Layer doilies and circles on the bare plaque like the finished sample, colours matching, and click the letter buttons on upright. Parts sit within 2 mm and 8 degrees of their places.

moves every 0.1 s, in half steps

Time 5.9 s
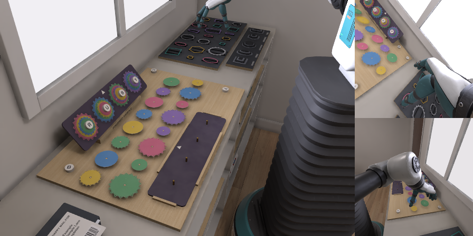C539 R542633574500600500400500504096t515488623i521606624m504606625r487607622l472604602e644591598

R498498498
hold
Ri501500500r500489501l500498501
R499496496i502500500m501500500r500458494l502476507
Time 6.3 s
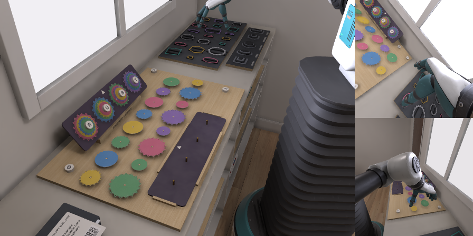C539 R542633574500600500400500504096t515488623i522605624m504606625r487599622l472602603e644592598

Ri502500500m502500500r502437467l506446496
Rm502500500r503450448l507440468
Rl505462455
Rl501489465
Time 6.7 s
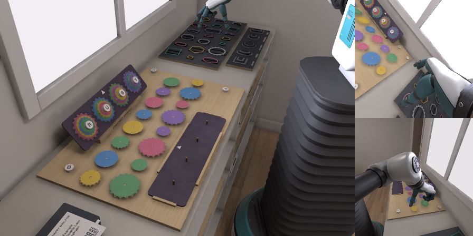C539 R542633574500600500400500504096t515488623i523606624m506606625r490539572l479537570e643592598

Rl500500486
Rt500501500i500499500m500499500r500501495l500501494
R496500497t500511501i500492501m500489500e497548490
R493502491502498500500
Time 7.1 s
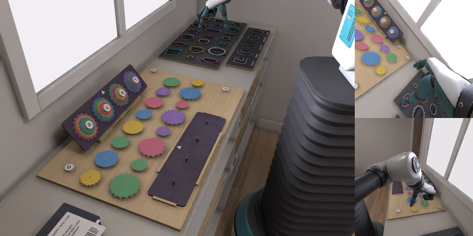C539 R542633574500600500400500504091t515494624i523600625m506600625r490540567l478539560e643594598

R489506480500496500500t500507501i501493501m500495500
R488506474500494500500i501498500m500499500
R489506476i500498500m500499500
R491506477500496500500
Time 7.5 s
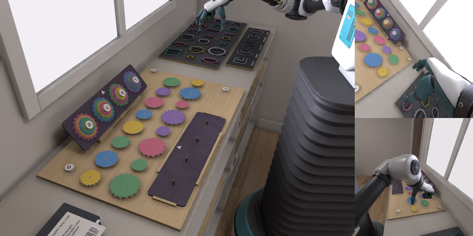C539 R540635570500600500400500501083t515498625i524596625m506596625r490540566l478539560e636618590

R490508474500494500500
R481518463500490500500
R471532445502486500500
R464544428500484500500
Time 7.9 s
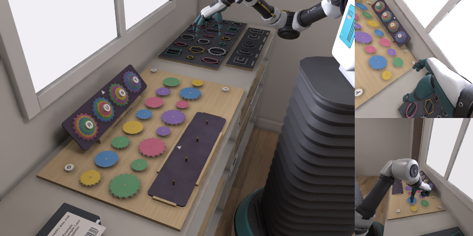C539 R536640563500600500400500494083t515498625i523595625m506596625r490540566l478539560e627634577

R459552417500480500500
R456562409500478500500
R453572404502476502500
R454580400502476502500
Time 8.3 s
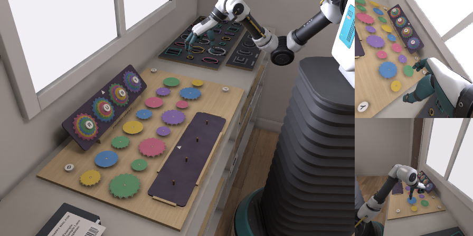C539 R527653546499600500402499479083t515498625i523595625m506596625r490540566l478539560e615651549

R454584400500476502500
R455586405500476500500
R461576420500480502500
R472560439502486502500
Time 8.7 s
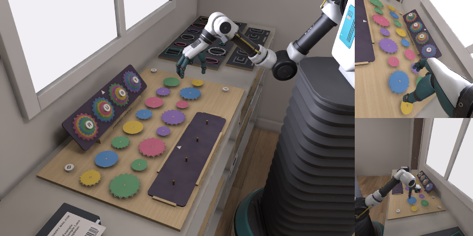C539 R519669529499600499406499465083t515498625i523595625m506596625r490540566l478539560e610655526

R485534465
hold
hold
hold
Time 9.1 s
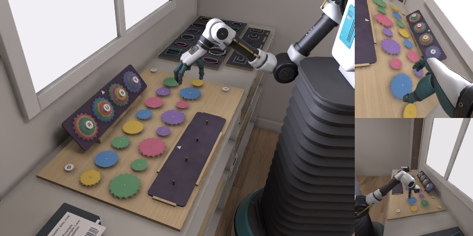C539 R517672526499600500407499464083t515498625i523595625m506596625r490540566l478539560e610656521

hold
R502496498500498500500
hold
hold
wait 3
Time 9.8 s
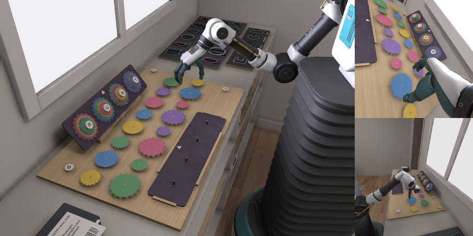C539 R517672526499600500407499463083t515498625i523595625m506596625r490540566l478539560e610656522

R502518498
R504538499500502500500
R504552499
R504548501
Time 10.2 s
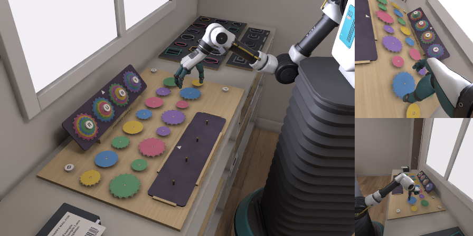C539 R517677526499600500407499463083t515498625i523595625m506596625r490540566l478539560e612657522

R502542500
R502534498
R502524498
R502514498
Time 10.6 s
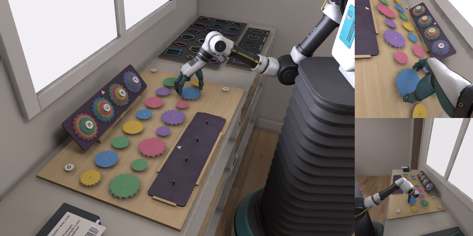C539 R518686527499600500407499464083t515498625i523595625m506596625r490540566l478539560e614658521

R502504498
hold
hold
Rt500511500i500489500m500489500
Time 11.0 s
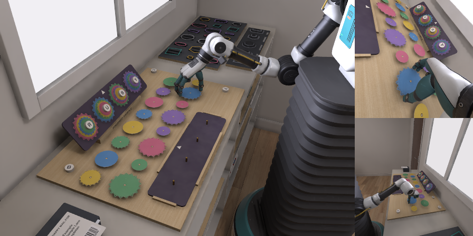C539 R518687527499600500407499464083t515498625i523596625m506596625r490540566l478539560e615658521

hold
Rt500505500i500499500m501500500
Rt500506500i500499500m500498499r500500499l500501499
Rt501513501i500496501m500495500r500500497l501500497
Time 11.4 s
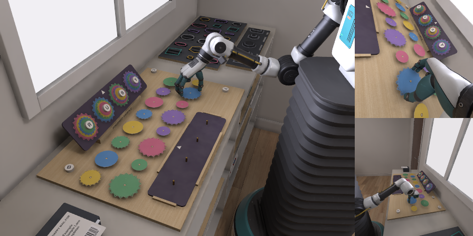C539 R518687527499600500407499464073t515503624i524590625m506592625r490540566l478539559e615658521

Rt501517500i500493500m500491499l501501497
Rr500500497
R500500498r500500497l501500497
R500498498r500500497l500500498
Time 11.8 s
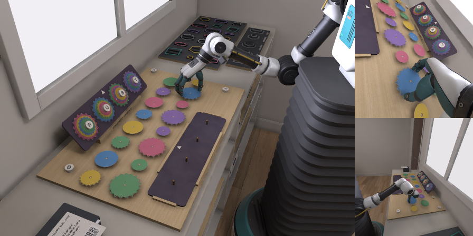C539 R518687527499600500407499464072t515503625i524589625m507591625r490540562l479540556e615658521

R500496498r500500497l500500498
Rr500500497l500500498
R500494498
Rr500501497l500501498
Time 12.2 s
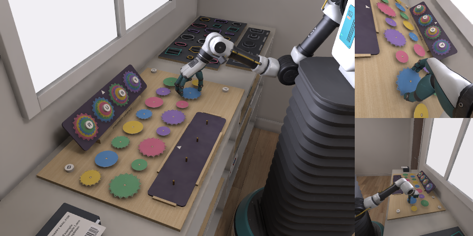C539 R518686527499600500407499464072t515503625i524589625m507591625r491540559l479540553e615658521

hold
R502496498
Rr499501499l500501499
hold
R502496498
R505494497r500502499
hold
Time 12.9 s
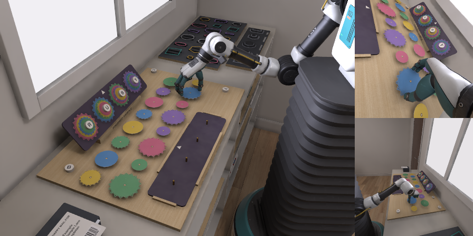C539 R518686527499600500407499464072t515503625i524589625m507591625r490542556l478541551e615658521

hold
hold
R502490498
R502482498
R500470498
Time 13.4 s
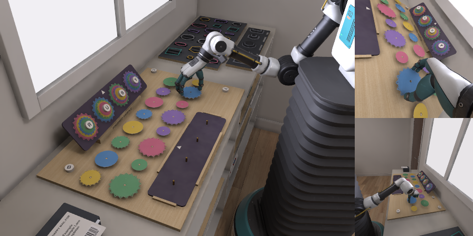C539 R518685526499600500407499464072t514503625i524590625m507592625r490543556l478541551e615658521

R504462499
R520452505500502500500
R538448514498504500500
R559452523498506500500
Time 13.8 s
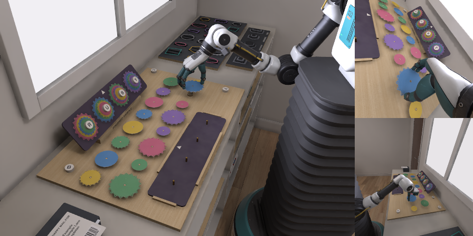C539 R520678527499600500407499464072t514503625i524590625m507592625r490543556l478541551e615658523

R573462527500508500500
R567478524500508500500
R552488518
R527494508
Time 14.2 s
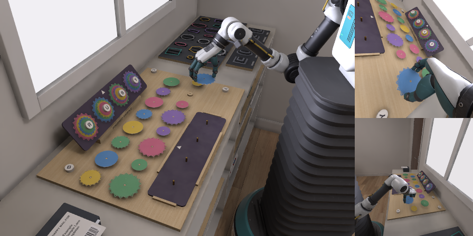C539 R532672532498600499405498469072t514503625i524590625m507592625r490543556l478541551e625661531

R512496502
hold
hold
R500498498
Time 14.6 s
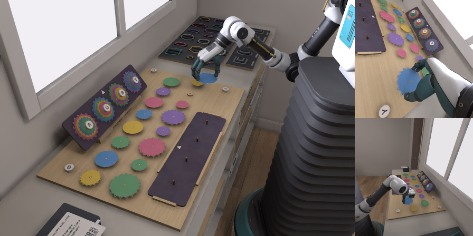C539 R534672533499600499405498469072t514503625i524590625m507592625r490543556l478541551e627661532

hold
hold
R498498498
hold
R500498498
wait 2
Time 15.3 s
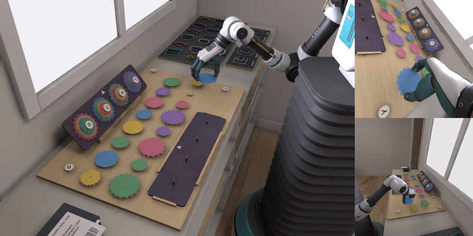C539 R534672533499600499405498469072t514503625i524590625m507592625r490543556l478541551e627661532

B501503504
B504512514
B508526528
B511539543
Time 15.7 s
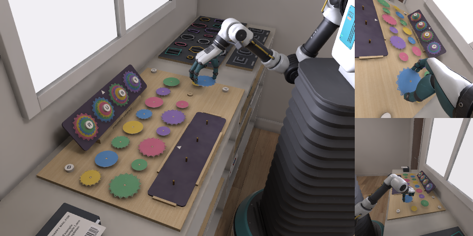C539 R531672525498600498406498465072t514503625i524590625m507592625r490543556l478541551e622661526

B514551555
B516558563
B517561567
B516560567
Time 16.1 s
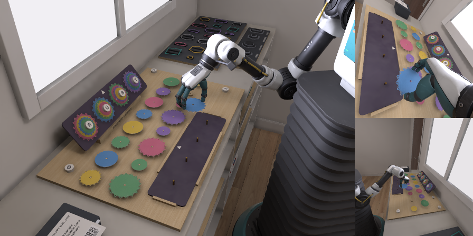C539 R518672484499600499413499452072t514503625i524590625m507592625r490543556l478541551e607661496

R503498508500502500500 B515558564
B513551556
B511540545
B508527530
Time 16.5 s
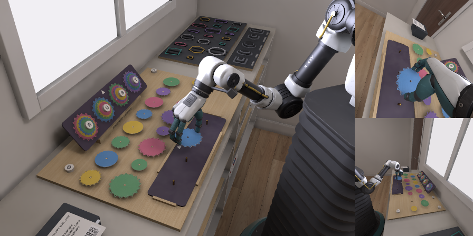C539 R511672438499600499422499438072t514503625i524590625m507592625r490543556l478541551e597661469

B504514515
hold
hold
hold
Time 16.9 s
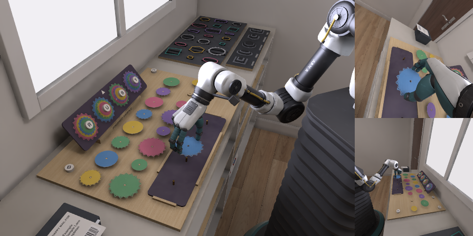C539 R511672429499600499424499434072t514503625i524590625m507592625r490543556l478541551e596661464

hold
hold
hold
hold
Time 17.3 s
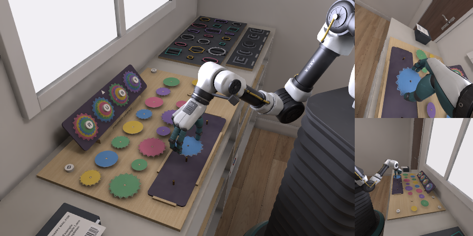C539 R511672428499600499424499434072t514503625i524590625m507592625r490543556l478541551e596661463

hold
hold
hold
R503496496
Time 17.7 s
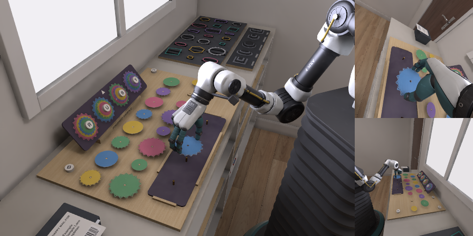C539 R510672429499600499424499435072t514503625i524590625m507592625r490543556l478541551e596661464

hold
hold
hold
hold
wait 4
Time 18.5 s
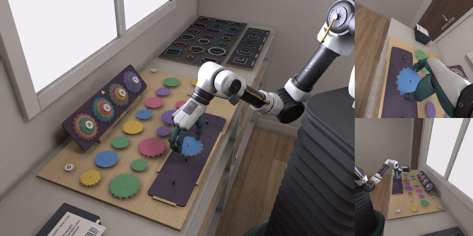C539 R511672428499600499424499435072t514503625i524590625m507592625r490543556l478541551e596661463

R499506494
R497516490500502500500
R497526490
R497530492
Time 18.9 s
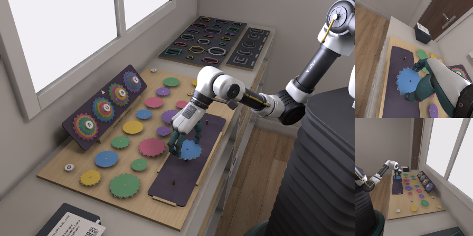C539 R510676427499600499424499435072t514503625i524590625m507592625r490543556l478541551e597661461

R499534494
R501530496
R502524498
R502518498500502502500
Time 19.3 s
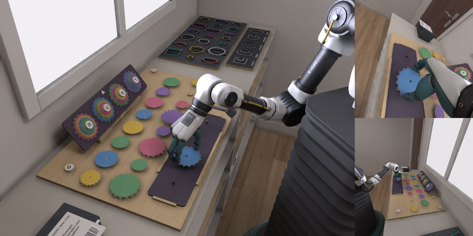C539 R510682426499600499424499435072t514503625i524590625m507592625r490543556l478541551e599662461

R502520498
R502524498
R502522498
R500514498
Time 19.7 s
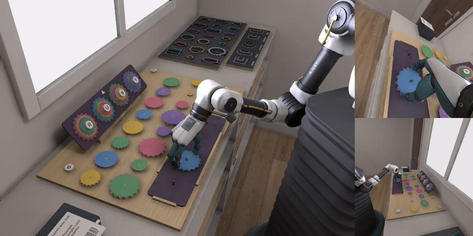C539 R510687426499600499423498436072t514503625i524590625m507592625r490543556l478541551e601662461

R500506498
hold
hold
Rt501514501i499494501m499492500r500500501
Rt501507501i499499501m500497500r500499502l500500502
